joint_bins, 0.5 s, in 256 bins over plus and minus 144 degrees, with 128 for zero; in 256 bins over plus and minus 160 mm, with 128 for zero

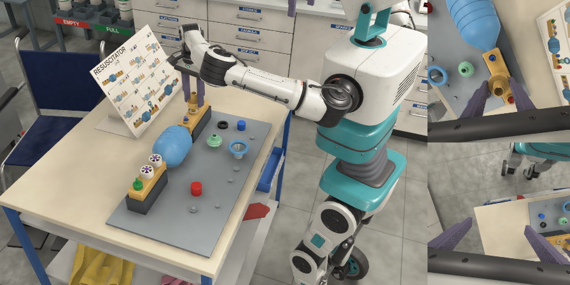R joints 145 37 -112 89 -48 105 -132, 406 -211 403, 0 0 -100, 0 100 0, 128. L joints 108 30 -113 71 -70 82 130, 564 213 150, -1 0 -100, 100 5 -1, 50. Torso joints 401. Base. Camera -293 1119 984, 50 -59 -64, -77 -64 -1

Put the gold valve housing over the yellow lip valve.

128 128 128 128 128 128 128 255 127 126 128 125 128 128 132 88 128 128 128 128
